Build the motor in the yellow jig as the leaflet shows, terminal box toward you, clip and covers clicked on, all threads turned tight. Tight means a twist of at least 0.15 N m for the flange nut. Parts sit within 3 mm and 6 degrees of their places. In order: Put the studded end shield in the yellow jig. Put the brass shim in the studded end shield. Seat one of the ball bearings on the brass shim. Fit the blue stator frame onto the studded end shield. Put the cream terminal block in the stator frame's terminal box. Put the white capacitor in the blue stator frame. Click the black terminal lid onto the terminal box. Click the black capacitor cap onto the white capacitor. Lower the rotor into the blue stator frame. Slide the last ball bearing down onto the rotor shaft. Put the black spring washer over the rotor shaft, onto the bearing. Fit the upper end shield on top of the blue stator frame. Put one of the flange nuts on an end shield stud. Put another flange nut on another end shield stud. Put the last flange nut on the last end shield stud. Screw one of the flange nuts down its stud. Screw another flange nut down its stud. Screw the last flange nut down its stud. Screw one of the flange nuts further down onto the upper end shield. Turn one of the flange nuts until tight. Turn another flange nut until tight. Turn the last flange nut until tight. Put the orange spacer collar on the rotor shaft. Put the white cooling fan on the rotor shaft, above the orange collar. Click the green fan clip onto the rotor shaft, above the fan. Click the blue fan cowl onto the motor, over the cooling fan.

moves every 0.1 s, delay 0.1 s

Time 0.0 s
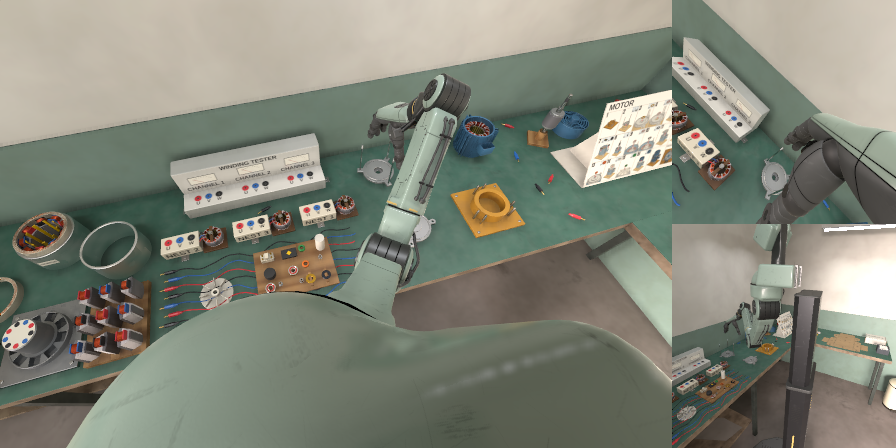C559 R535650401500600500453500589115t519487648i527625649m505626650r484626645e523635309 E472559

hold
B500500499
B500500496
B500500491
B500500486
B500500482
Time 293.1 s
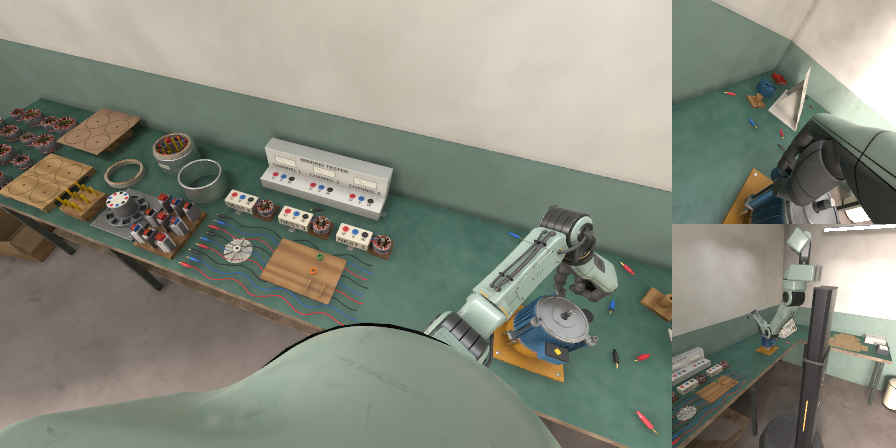C554 R650680330506600498593494464003t518539649i521570650m508552590r487548580e552644284 E519554

R488499478t501500500
R505499477t499499500
R517502484
R518500506
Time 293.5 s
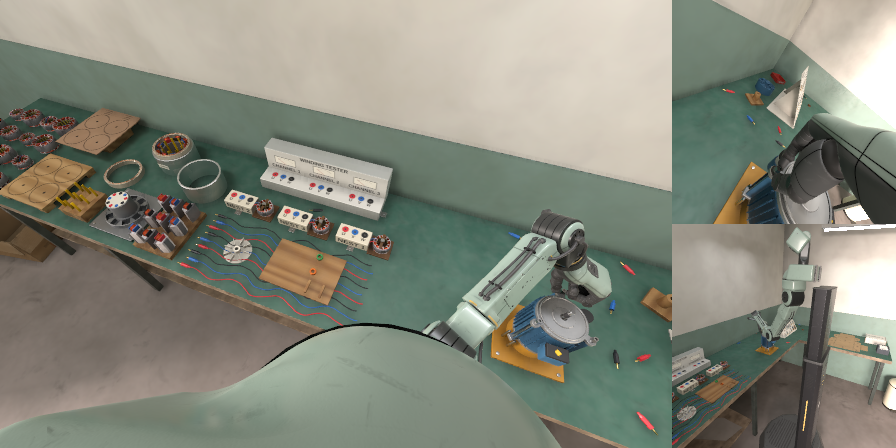C554 R646681325506600498593493465001t520542648i521572651m508552590r487548580e548648280 E519554

R511500522
R497500523t505507499
R485500514t508509499
R481500494t502503500
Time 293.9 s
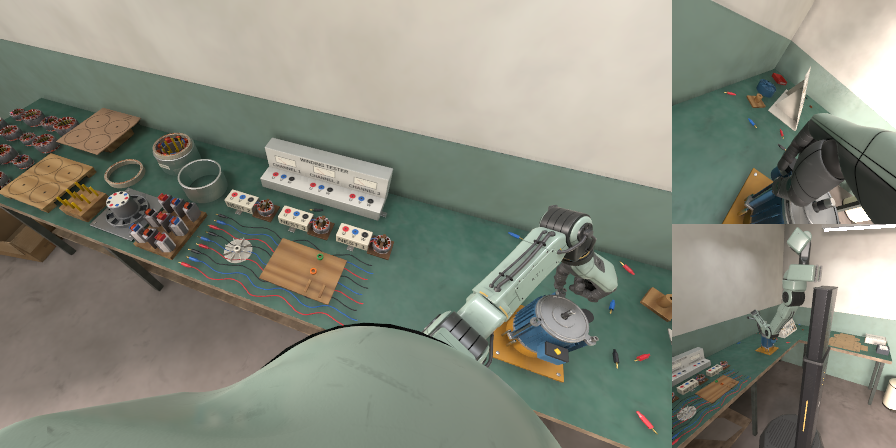C554 R650681330506600498593494464002t518540649i521570650m508552590r487548580e552644284 E519554

R488499478
R505499477t499499500
R517502483
R518500505
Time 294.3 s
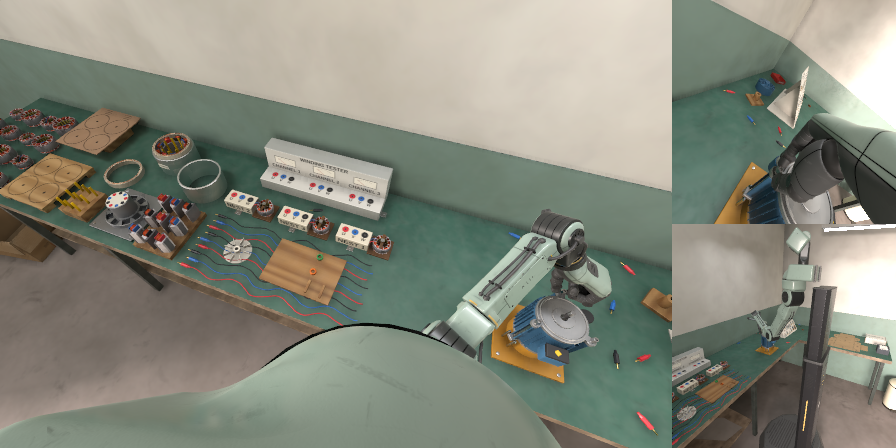C554 R646681325506600498593493465001t520542649i521573651m508552590r487548580e548648279 E519554

R512499521
R497500523t505507499
R484500514t508510499
R481500494t502504499
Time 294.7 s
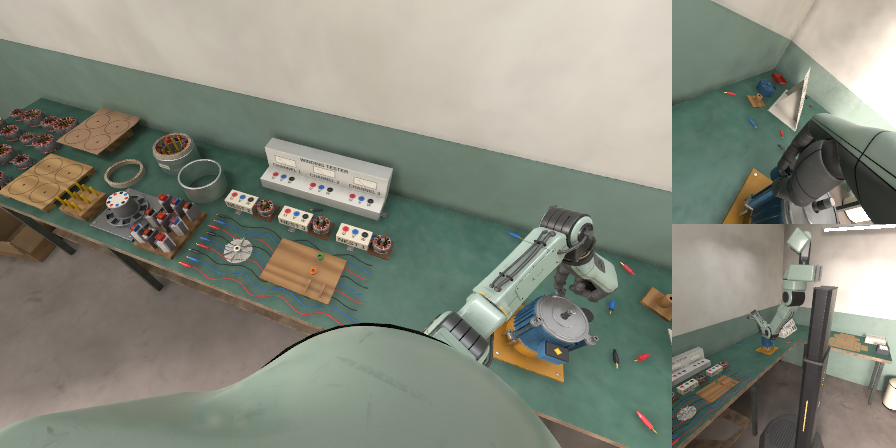C554 R650681330506600498593494464003t518539649i521570650m508552590r487548580e552644284 E519554

R488499478t500501500
R505500477t499499500
R517502484
R519499506
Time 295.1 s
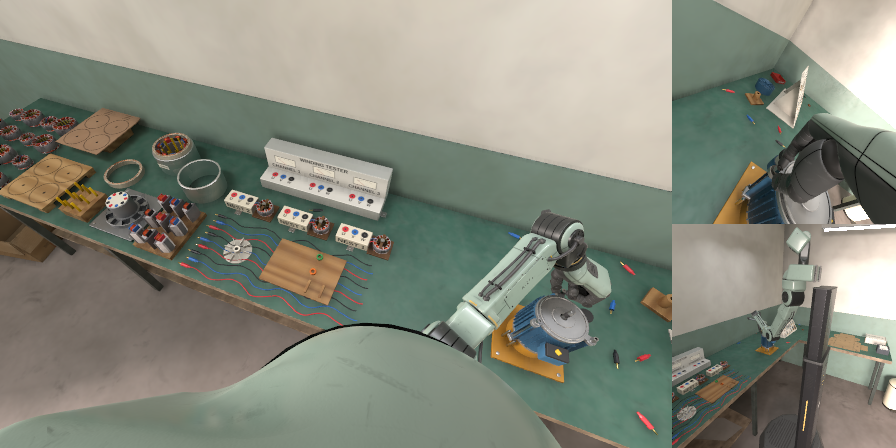C554 R646681325506600498593493465000t520543648i521572651m508552590r487548580e548648280 E519554

R512500522
R497500523
R484500514t508510499
R481500494t503504499
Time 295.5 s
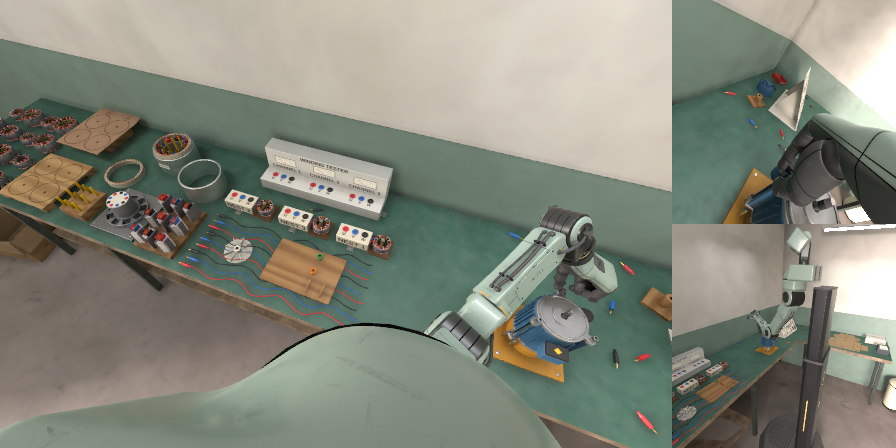C554 R650681330506600498593494464003t518539649i521570650m508552590r487548580e552644284 E519554

R488499478t500501500
R505499477t499499500
R517502484
R518500506
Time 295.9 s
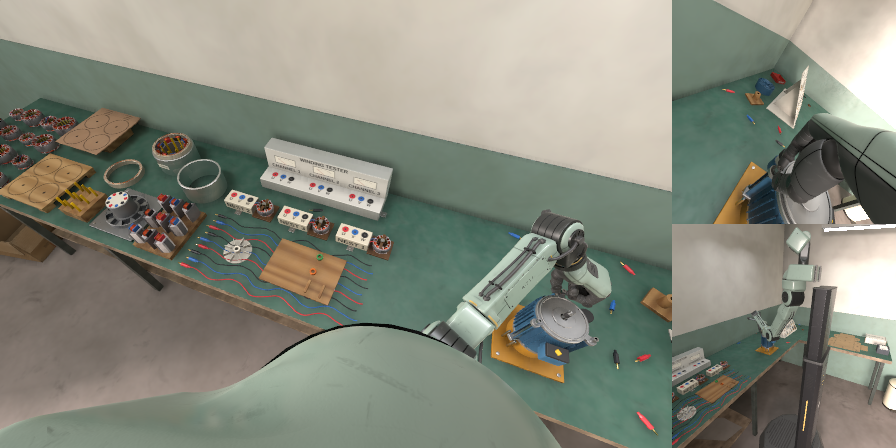C554 R646681325506600498593493465001t520543648i521573651m508552590r487548580e548648279 E519554

R512500521
R497500523t505508499
R484500513t506510498
R481500493t502503500
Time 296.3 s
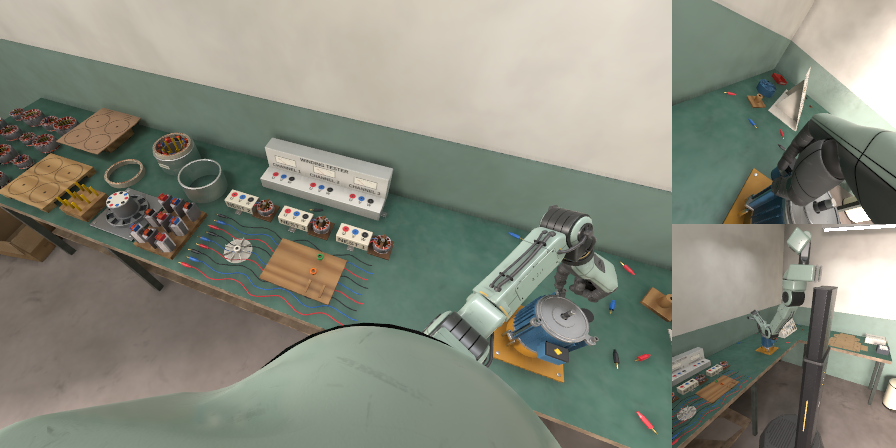C554 R650681330506600498593494464002t518540649i521570650m508552590r487548580e552644283 E519554

R488499477t500499500
R505499478t499499500
R517502484t499499500
R518500505
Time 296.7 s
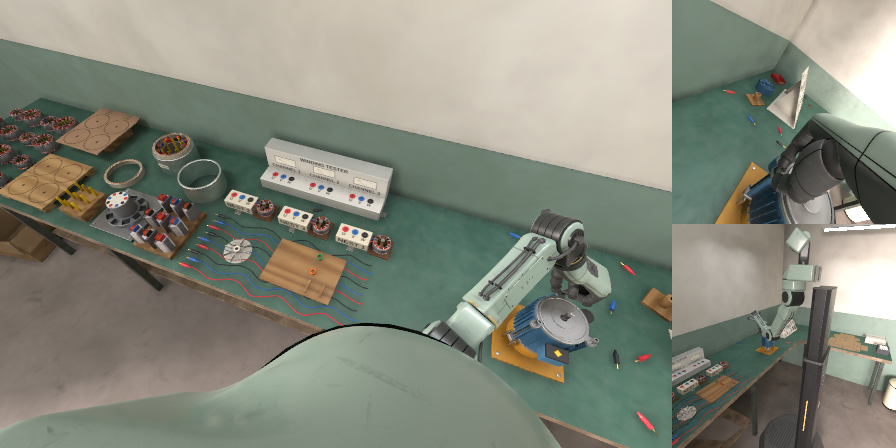C554 R646681325507600498593493465001t520542649i521573651m508552590r487548580e548648279 E519554

R512500521
R497501523t505507499
R485500514t507511498
R482500494t502504499
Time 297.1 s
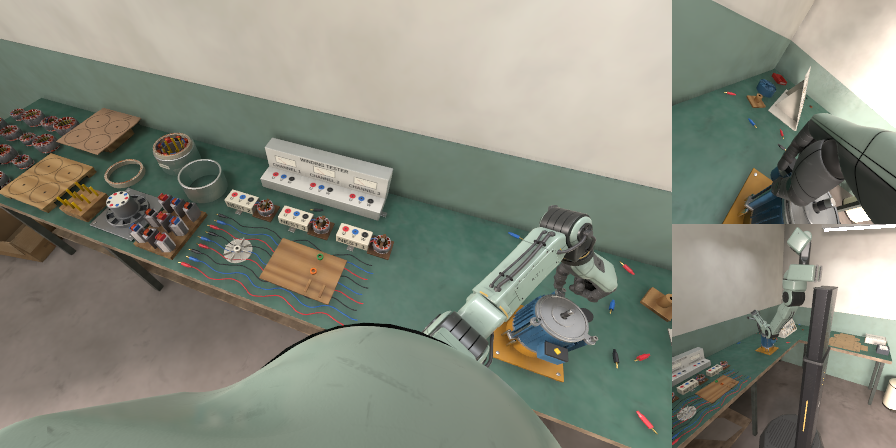C554 R650681330506600498593494464003t518539649i521570650m508552590r487548580e552644284 E519554

R488499477t500501500
R504499477t499499501
R516501486
R519500508t499499500
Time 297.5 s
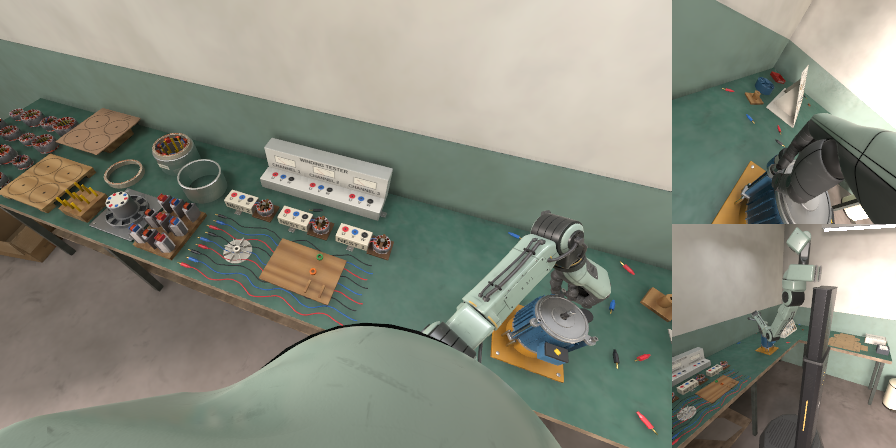C554 R646681325507600498593493464001t520542649i521572651m508552590r487548580e548648280 E519554

R512501522
R497501522t505507499
R485500513t508510498
R481500494t502504499
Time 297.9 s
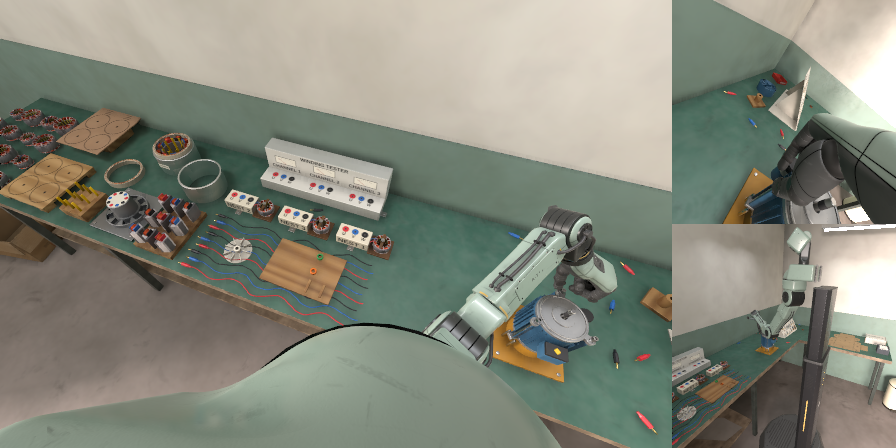C554 R650681330506600498593494464003t518539649i521570650m508552590r487548580e552644283 E519554

R488499478t501500500
R504500478t499499501
R517502484t499499500
R519499505
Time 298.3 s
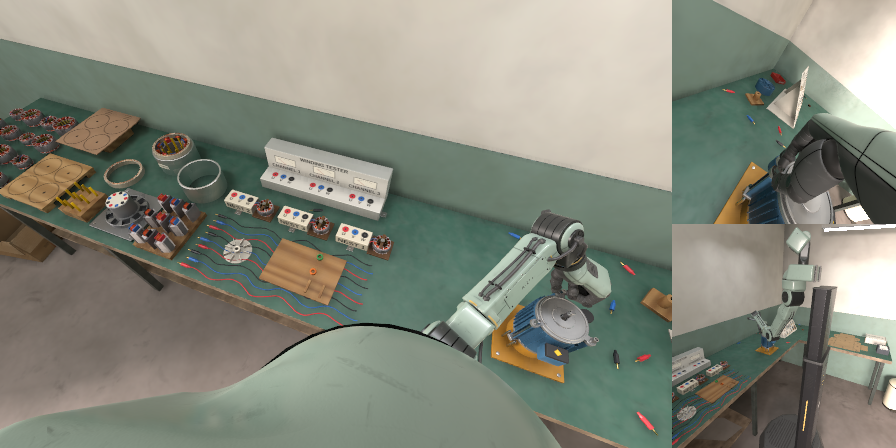C554 R646681325507600498593493465001t520542649i521572651m508552590r487548580e548648279 E519554

R514501519
R509501518t502508498
Rt505511498
R501500501t502505499
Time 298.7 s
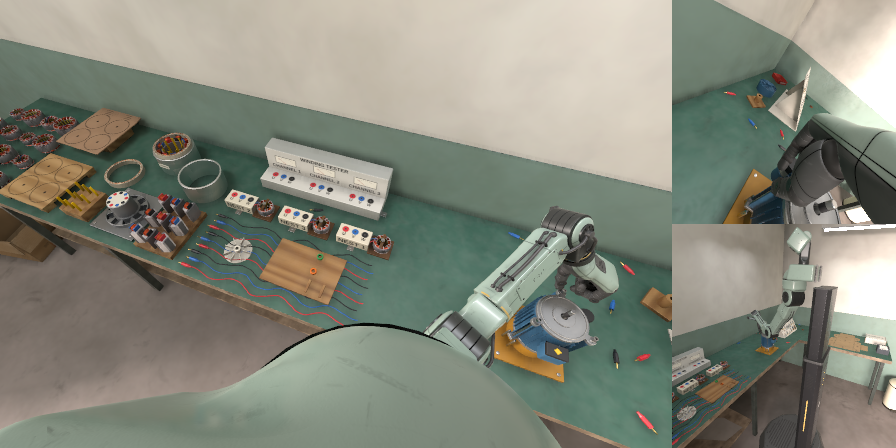C554 R652681329506600497593493464003t518539649i521570650m508552590r487548580e553643283 E519554

Rt501501500
Rt500498501
hold
hold
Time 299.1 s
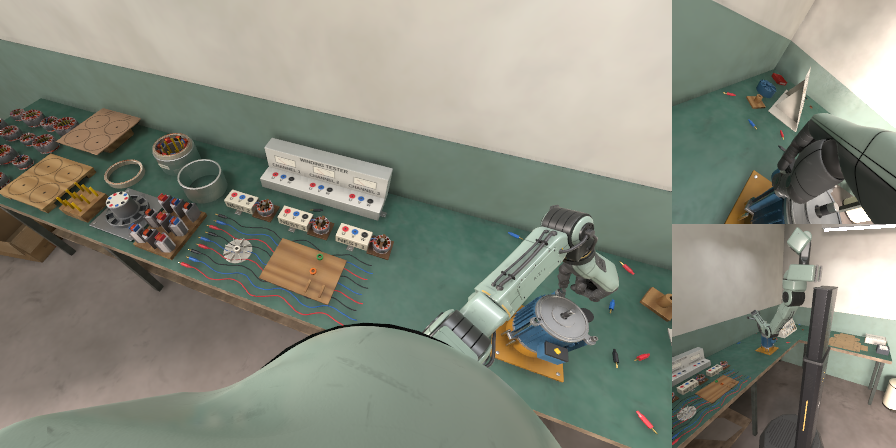C554 R652681330506600498593493464000t520543648i521570650m508552590r487548580e553643284 E519554

R500500501
hold
hold
hold
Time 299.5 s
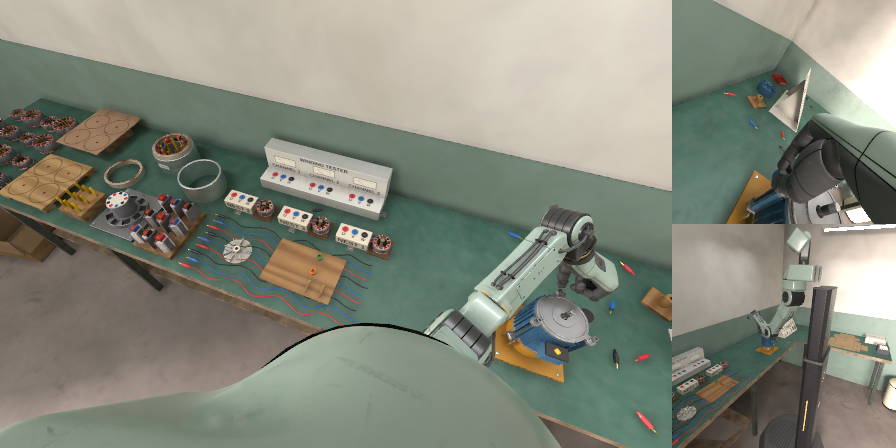C554 R652681330506600498593493464001t520541649i521570650m508552590r487548580e553643284 E519554

hold
R489500504
R478500505
R480500493
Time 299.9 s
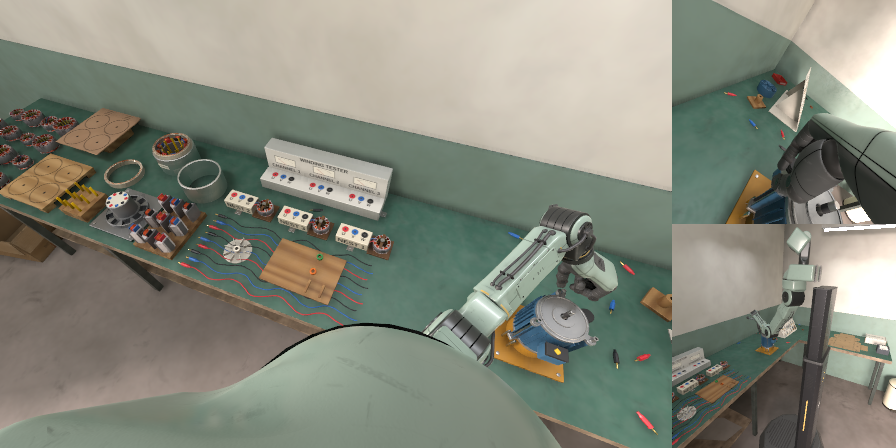C554 R650681330506600498593494464001t520542649i521570650m508552590r487548580e552643284 E519554

R489500479
R506501477
R518502482i499500500
R518500501
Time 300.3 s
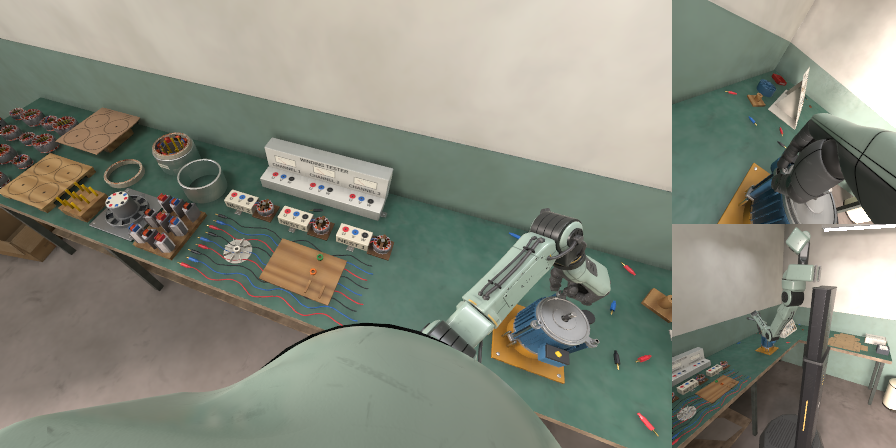C554 R646681325507600498593493465002t520542649i521573651m508552590r487548580e548647279 E519554

R511498519t499504499
R497500523t502509498
R485501514t503511498
R482501493t501503499
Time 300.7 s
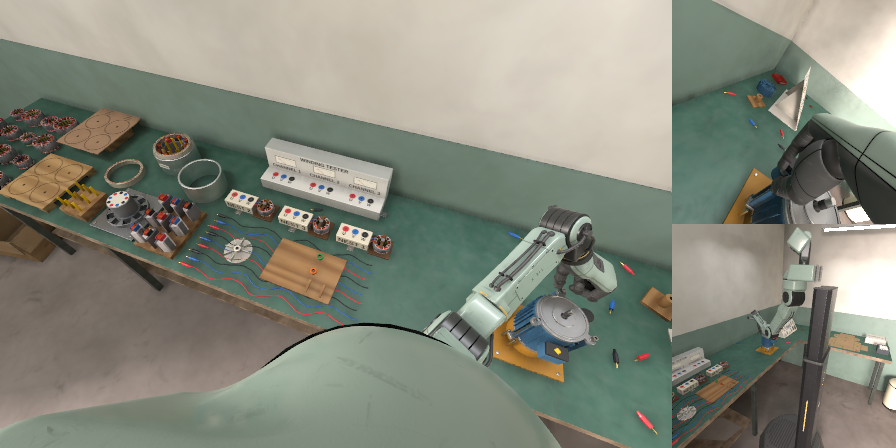C554 R650681330506600498593494464003t519540649i521571650m508552590r487548580e552644284 E519554

R488499477t500499500
R504499478
R517502485i500494498
R519500507i500497499
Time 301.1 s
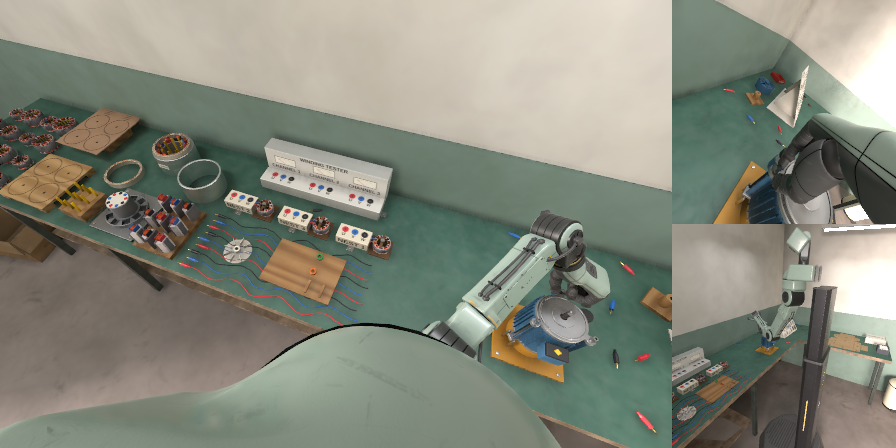C554 R646681325507600498593493465001t520542648i521573651m508552590r487548580e548648280 E519554

R512502521i500499500
R497502522t506507499
R484500513t507510499
R481500494t502503500
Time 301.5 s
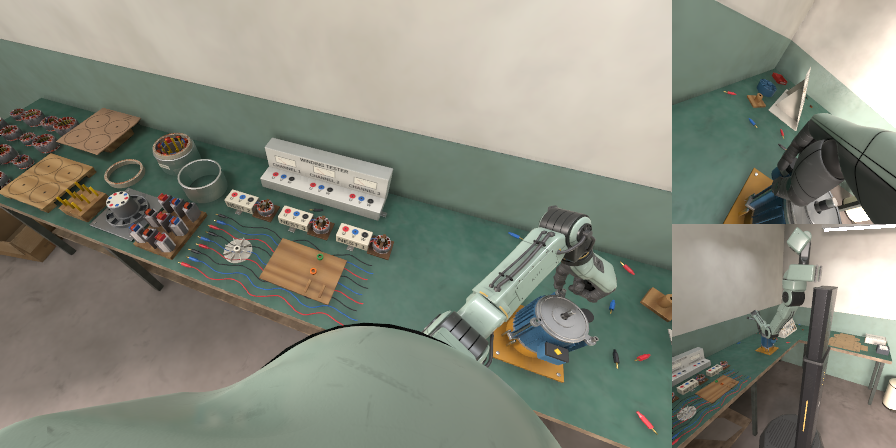C554 R650681330506600498593494464003t518540649i521570650m508552590r487548580e552644284 E519554

R488498478
R504500478t499499500
R518503482t499499500i499501500
R519503499i499500500
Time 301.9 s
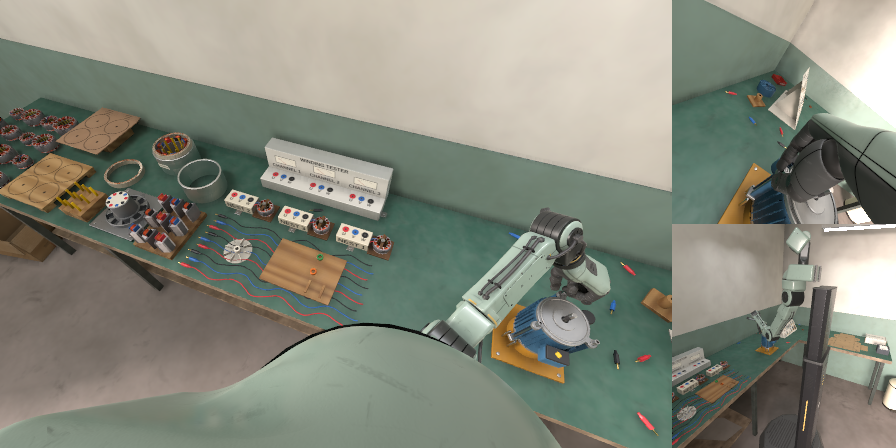C554 R646680326507600498593493465000t520543649i522571651m508552590r487548580e549647279 E519554

R513499519
R503501521t503510498
R495500513t504511498
R493494504t501504499
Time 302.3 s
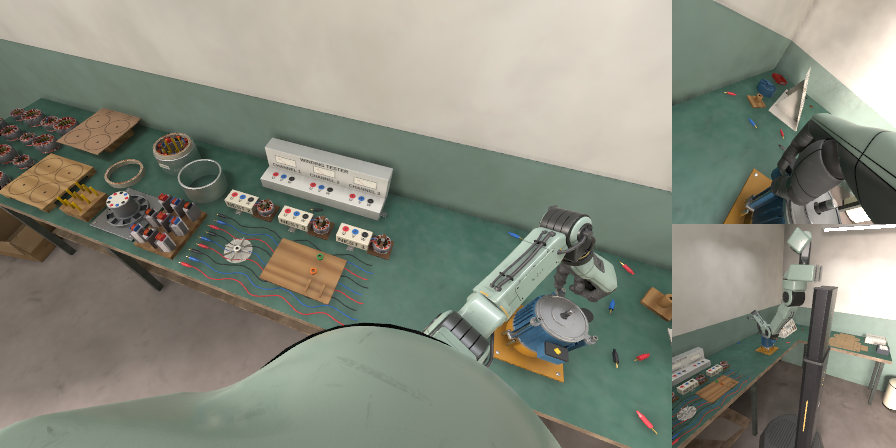C554 R651681330506600498593494464003t519540649i521571651m508552590r487548580e553643284 E519554

R496486498t500499500
R496488491
R495495485
R494499484
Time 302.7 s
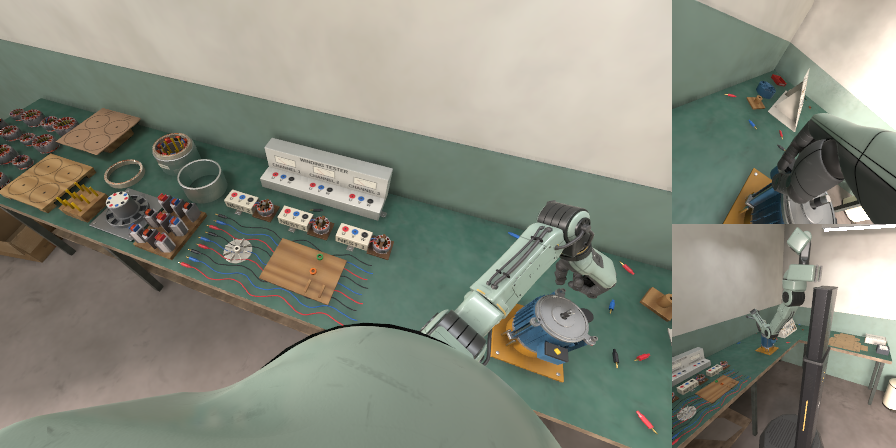C554 R648678330506600498593493464000t520542648i521571651m508552590r487548580e552644284 E519554

R494498486
R496498492
hold
hold
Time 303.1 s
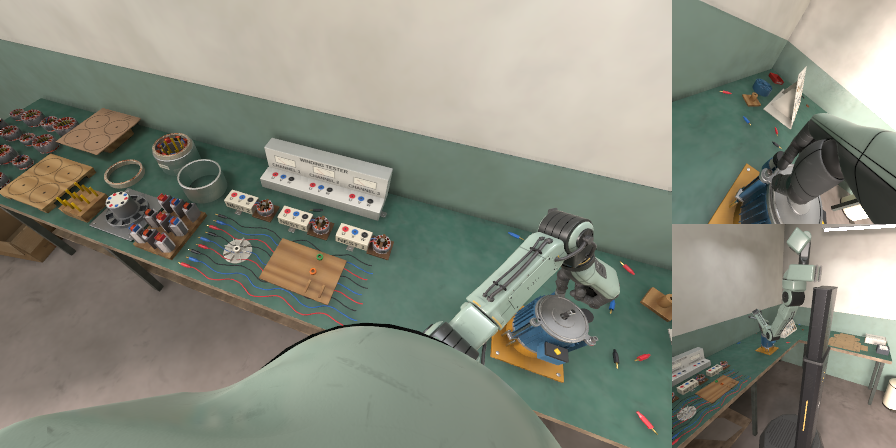C554 R646677324506600498593493464001t520542648i521571651m508552590r487548580e549647280 E519554

hold
hold
hold
R500499499
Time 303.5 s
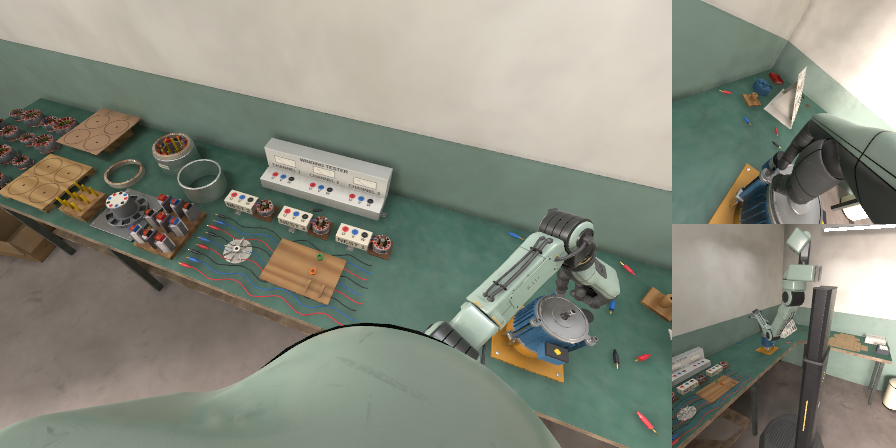C554 R646677324506600498593493464001t520542648i521571651m508552590r487548580e549647280 E519554

R500500499
hold
hold
hold
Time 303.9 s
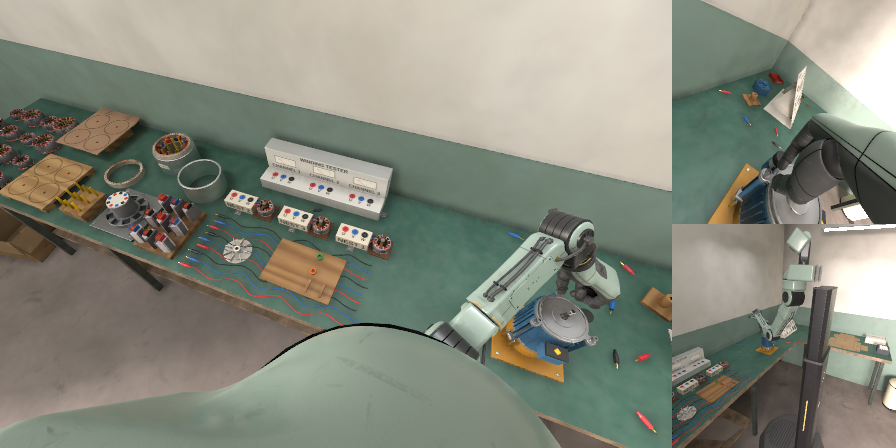C554 R646677324506600498593493464001t520542648i521571651m508552590r487548580e549647280 E519554

R502491493500494500500
R504482487500487500500
R506478479500480500500
R508478474500475500500
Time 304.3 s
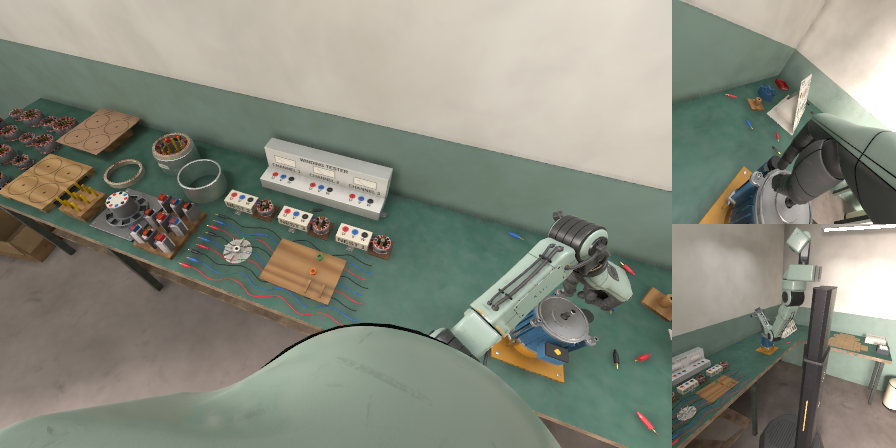C554 R647672320506600498597493477001t520542648i521571651m508552590r487548580e549649277 E519554

R509482471500473500500
R509489471500472500500
R508499472501472500500
R508510472501472500500
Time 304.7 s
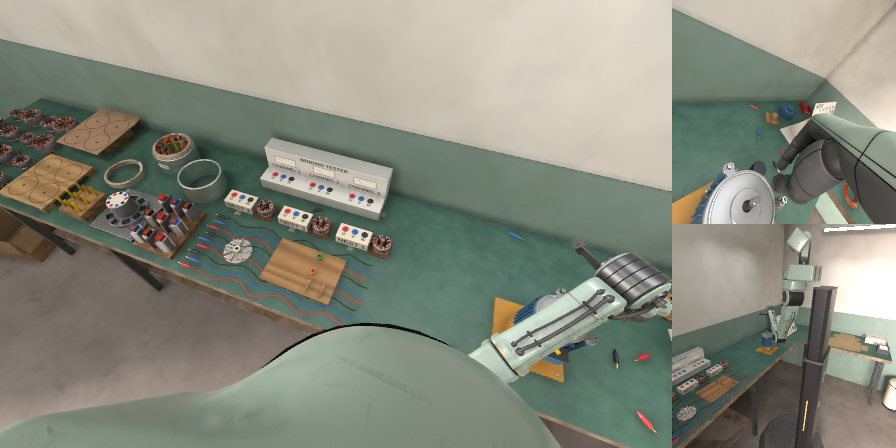C554 R651665308507600501598493519001t519542648i521571651m508552590r487548580e550651266 E519554

R509518471500472500500
R509522472500474500500
R507522479501480500500
R504520487501486500500
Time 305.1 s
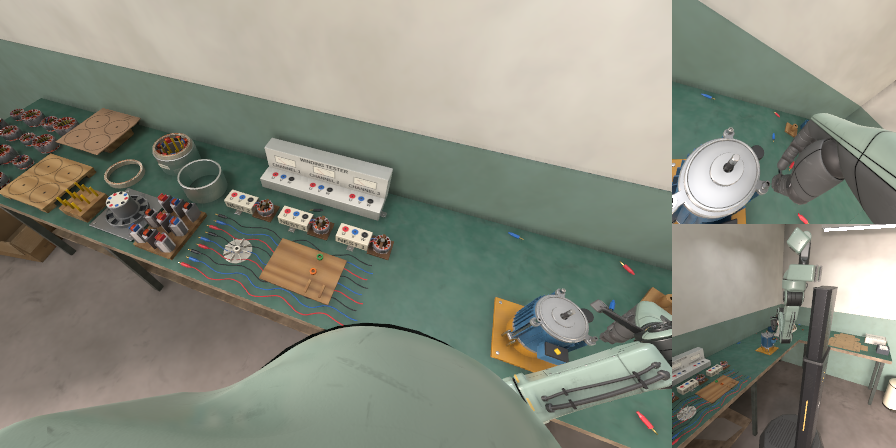C554 R655673296506600504583493556001t519542648i521571651m508552590r487548580e552653255 E519554

R501517494500493500500
R500514498
R499508500
hold
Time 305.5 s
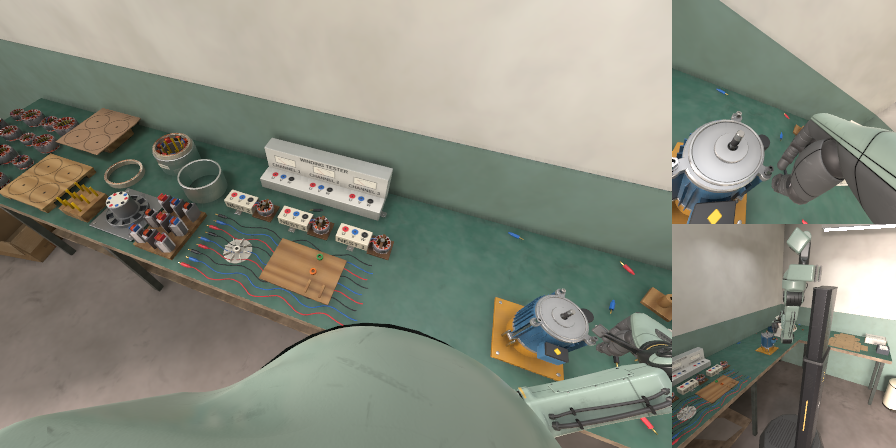C554 R655680293505600505577493563001t519542648i521571651m508552590r487548580e552653252 E519554

hold
hold
R504500505
R506500510
R496499516
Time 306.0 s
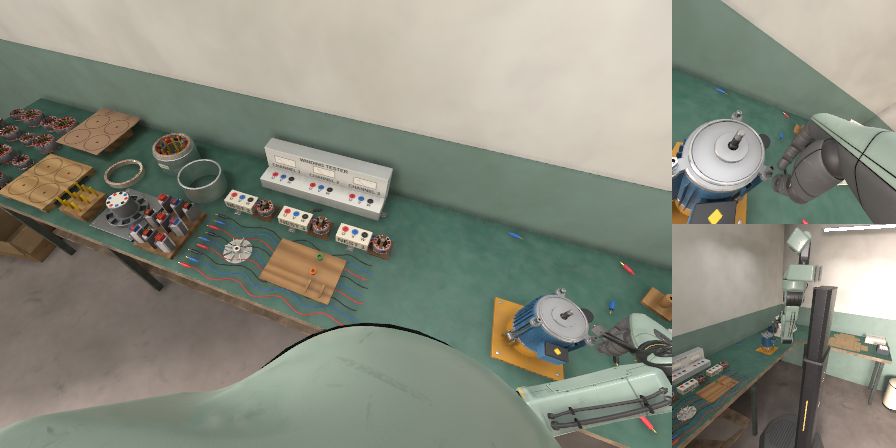C554 R656680294505600505577493563001t519542648i521571651m508552590r487548580e553653253 E519554

R485499517
R479500507t504502500
R479500494t509505500
R496500483t506505500
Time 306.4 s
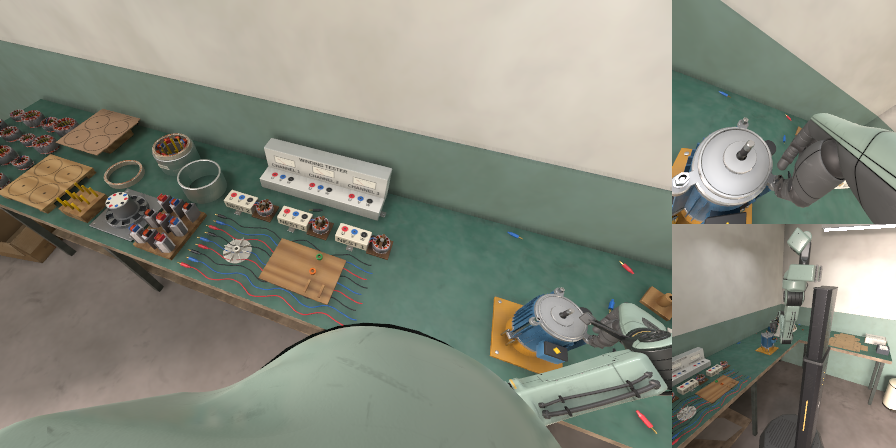C554 R651680299505600505577493563004t515538649i521571651m508552590r487548580e549654255 E519554

R514500480t501501500
R523501491i500497499
R519501505i500494498
R502499518i500498499
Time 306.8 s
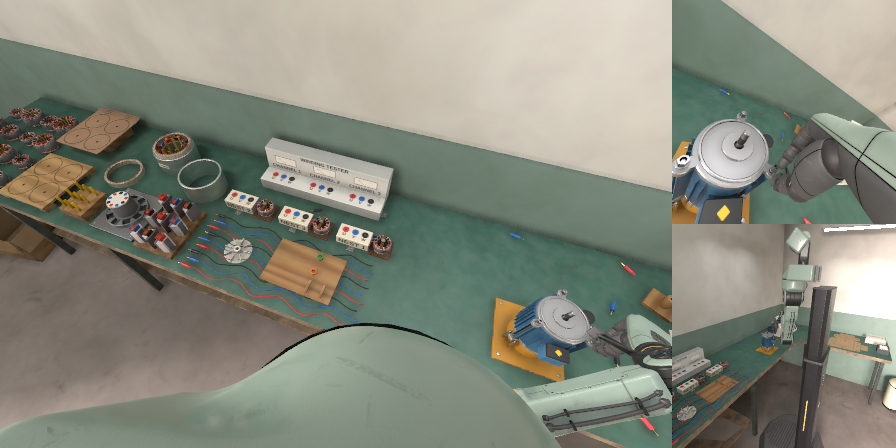C554 R654680293505600505577493563001t520542649i521572651m508552590r487548580e551653252 E519554

R485499521
R477499509i500501500
R480500494t509505499
R498500481t504504499
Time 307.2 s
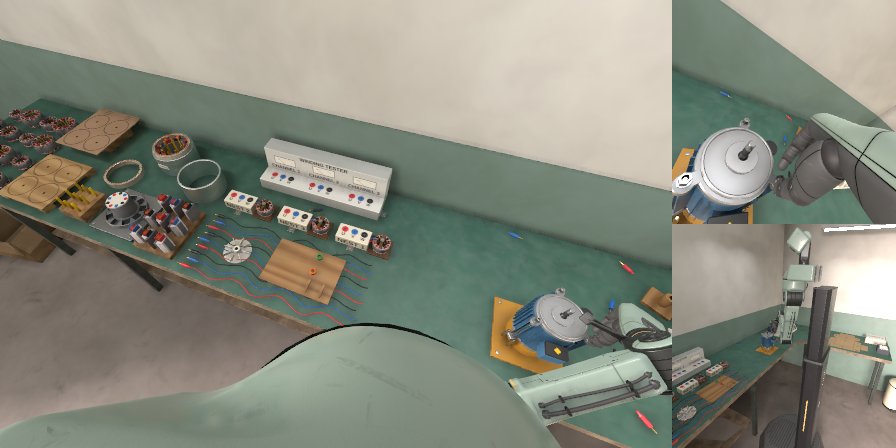C554 R651680299505600505577493563003t517539649i521570650m508552590r487548580e549654254 E519554

R514501479t501501500
R522501491t499500500
R519502505i500494499
R504499518i500498500
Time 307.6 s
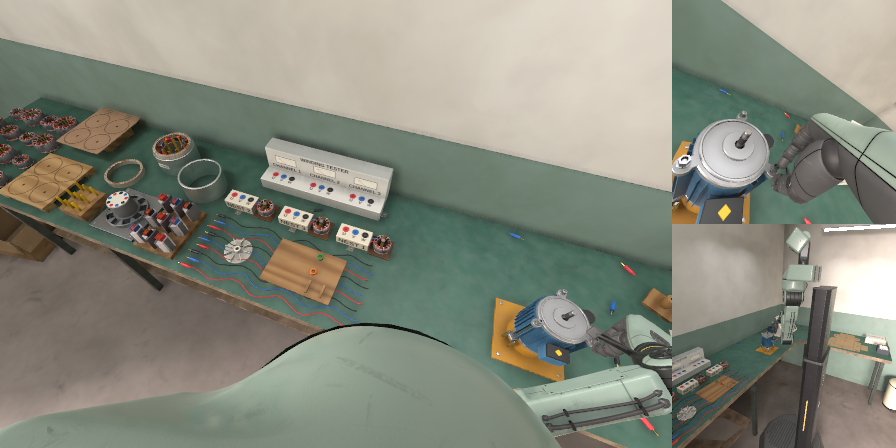C554 R654681293505600505577493563001t520542649i521572650m508552590r487548580e551654252 E519554

R486499520
R477499508i500501500
R479500494t508504500
R497500483t506504500
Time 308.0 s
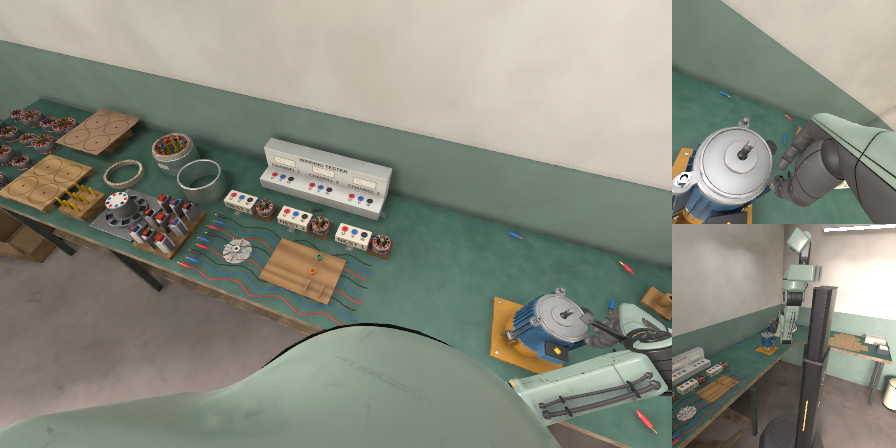C554 R651680299505600505577493563003t515539649i522570650m508552590r487548580e549654254 E519554

R514501480t502501500
R523501490i499498500
R519502505t499499500i500494499
R503499518
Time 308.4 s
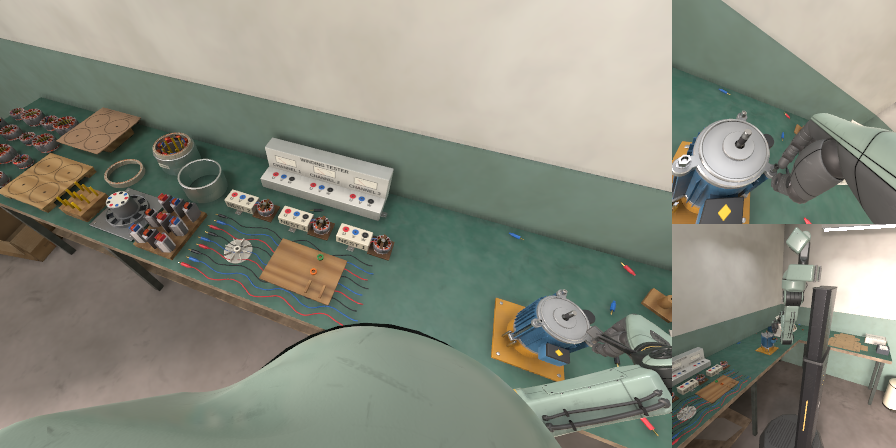C554 R654681293505600505577493563001t520542649i521572651m508552590r487548580e551653252 E519554

R485499520i500499500
R477499508
R479500494t508505500i500501500
R498500482t504504500
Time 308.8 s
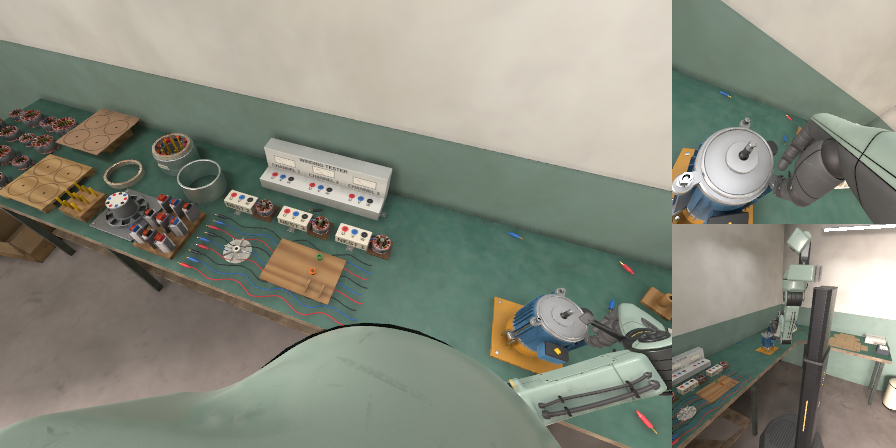C554 R651680299505600505577493563003t517539649i521570650m508552590r487548580e549654254 E519554

R515501480t501501500
R523501491
R519501505i500494499
R503499517i500498500
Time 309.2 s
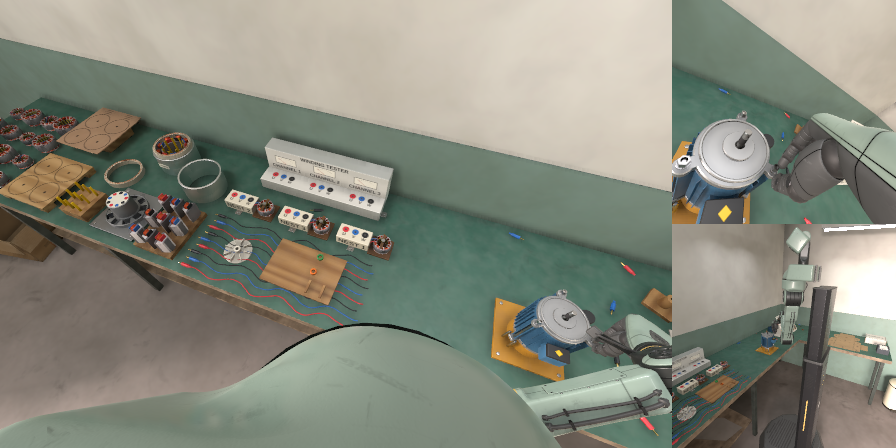C554 R654681293505600505577493563001t520542649i521572651m508552590r487548580e551653252 E519554

R485499520
R477499509
R480500494t508506500
R498500482t503504499
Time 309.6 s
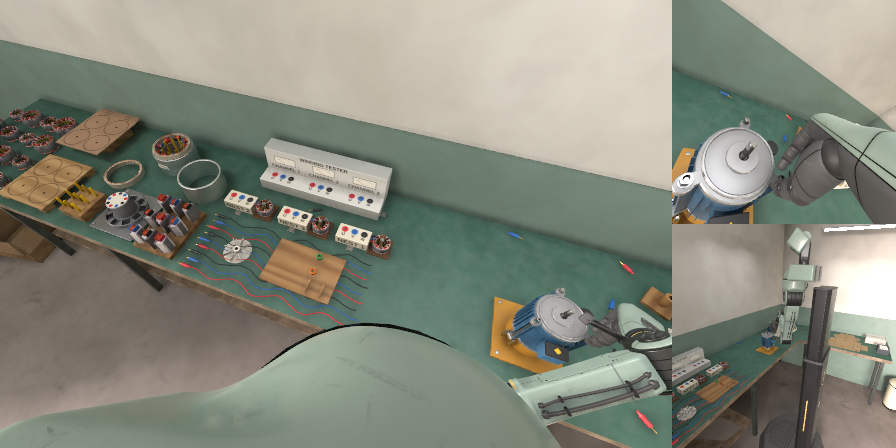C554 R651680299505600505577493563003t517539649i521570651m508552590r487548580e549654254 E519554

R514500480
R523500491t499500500i499499499
R520501504
R503500517
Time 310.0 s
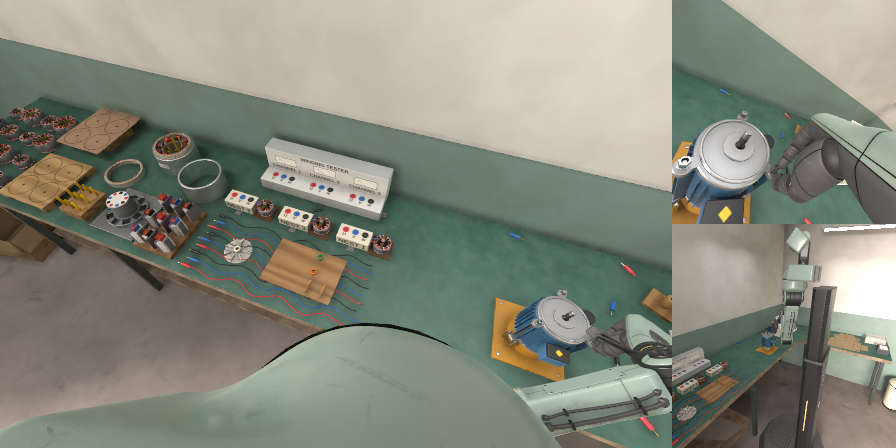C554 R654681293505600505577493563000t520543648i521571651m508552590r487548580e551653252 E519554

R485499520
R477499509t503501500
R480500494t509505499
R498500482
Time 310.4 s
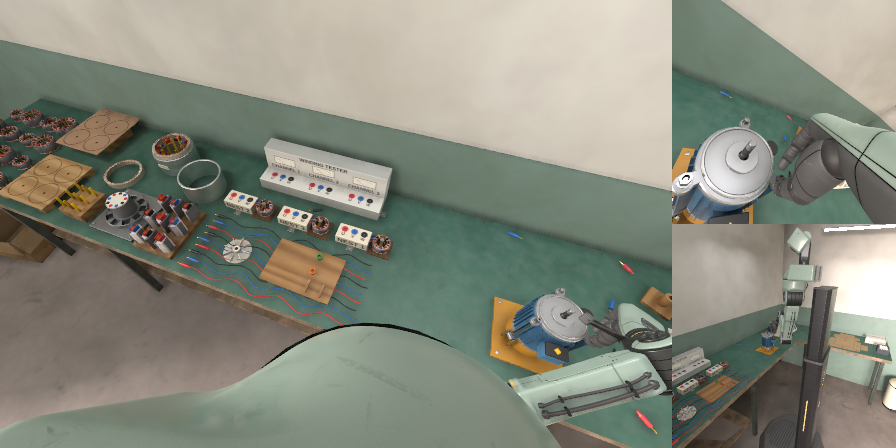C554 R651681299505600505577493563003t516539649i521570650m508552590r487548580e549654254 E519554

R514501480t501501499
R523501490
R520502504t499499500
R503499517
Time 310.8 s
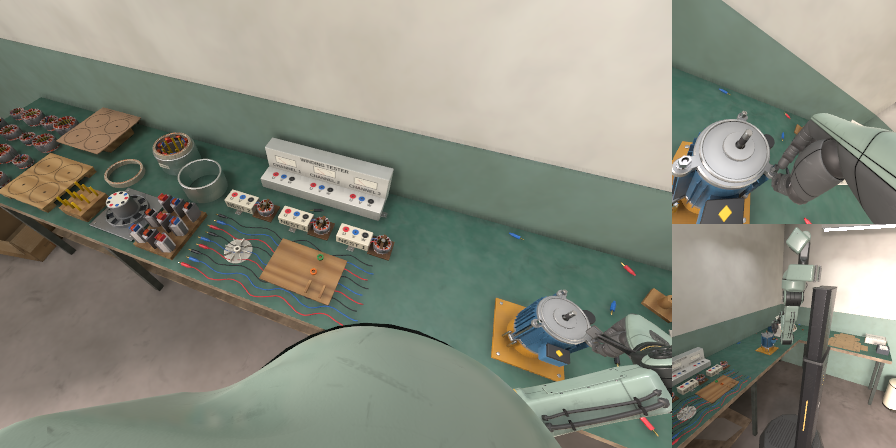C554 R654681293505600505577493563001t520542648i521572650m508552590r487548580e551654252 E519554

R485499520
R477499509t502500501
R478500495t508503501
R497500482t506504500
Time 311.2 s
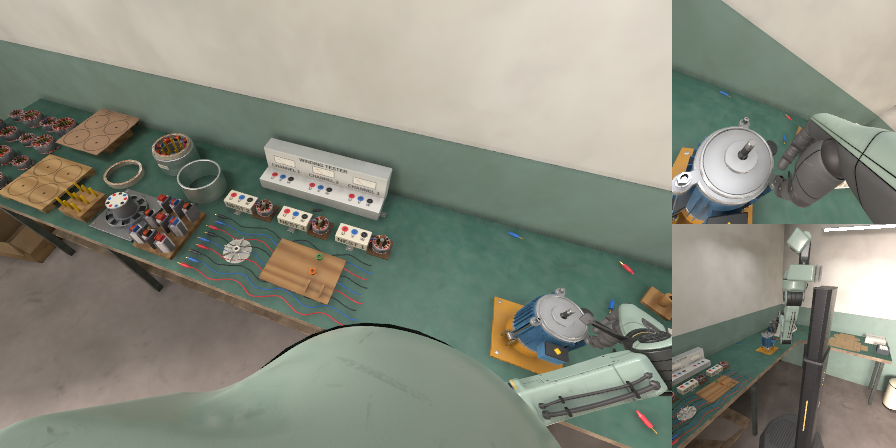C554 R651681299505600505577493563004t516538649i521571650m508552590r487548580e549654254 E519554

R514501480t501501500
R523501491
R521503504
R504500517
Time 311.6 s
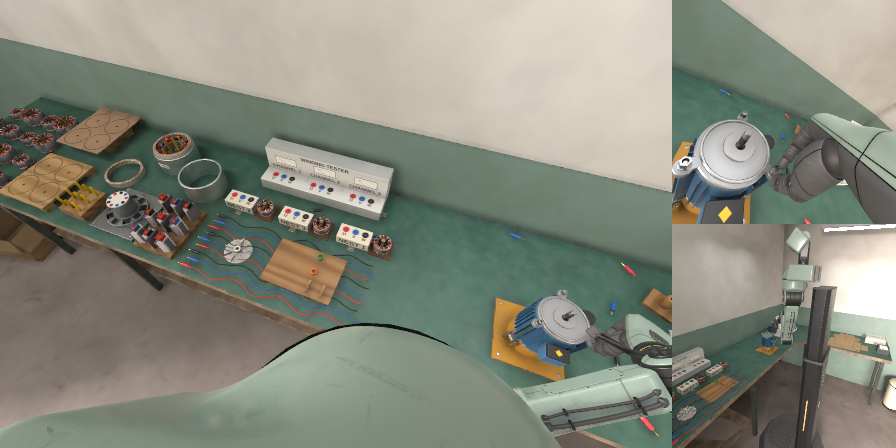C554 R654681293505600505577493563001t520542649i521572650m508552590r487548580e551654252 E519554

R485499520
R477499508
R478500494t508503500
R497500483t506504499
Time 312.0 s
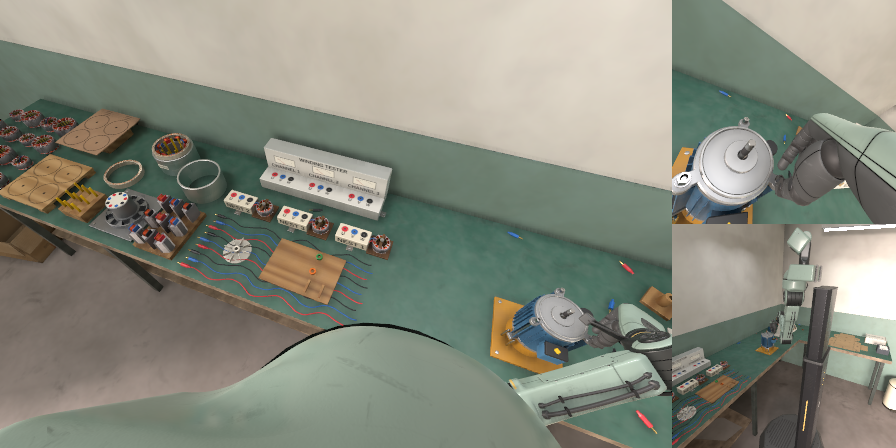C554 R651681299505600505577493563004t515538649i521571650m508552590r487548580e549654254 E519554

R514501480t502501499
R523500491t501500500i500499500
R520501504i500495499
R503500517
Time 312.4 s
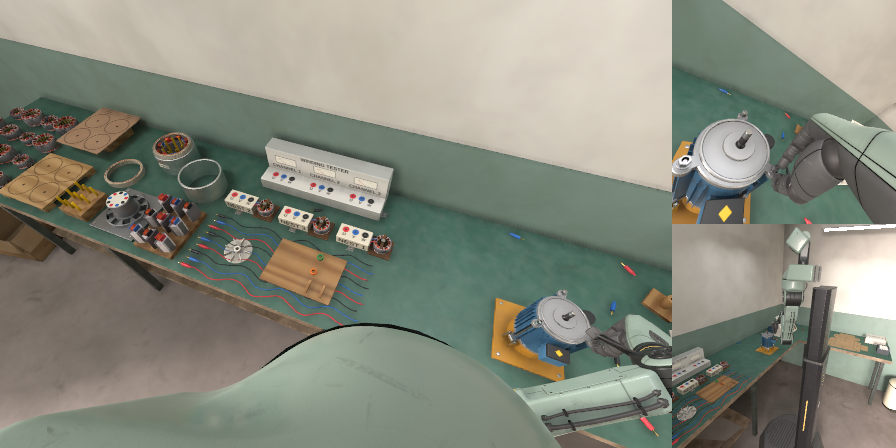C554 R654681293505600505577493563001t520542648i521572650m508552590r487548580e551654252 E519554

R485500520
R477499509
R480499494t508505500
R498500482
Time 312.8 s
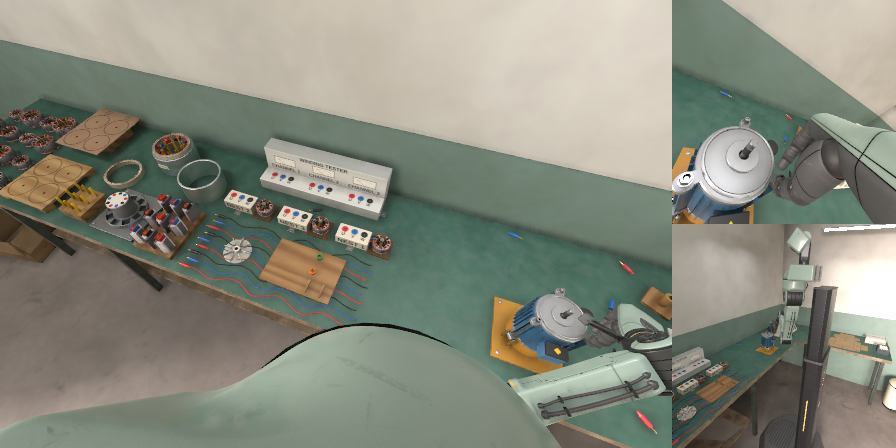C554 R651681299505600505577493563003t517539649i521570650m508552590r487548580e549654254 E519554

R514501480t500501500
R523501491
R520502504
R503499517
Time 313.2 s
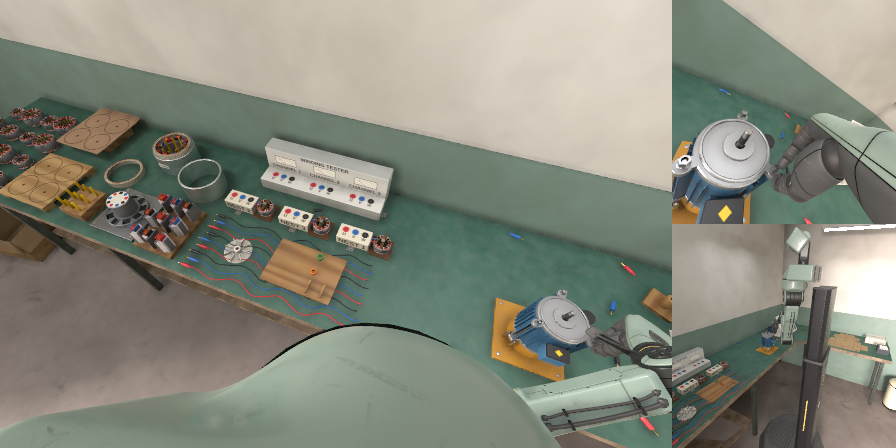C554 R654681293505600505577493563001t520542649i521572650m508552590r487548580e551654252 E519554

R485499520
R477499509
R479500494
R497500482t506504499
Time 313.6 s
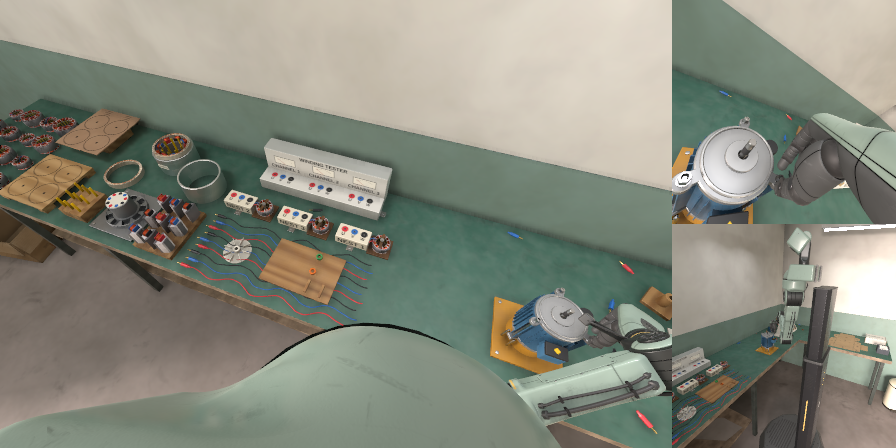C554 R651681299505600505577493563003t516539649i521571650m508552590r487548580e549654254 E519554

R513501479t502501499
R515500483t500500499
R507501488t499499500
hold
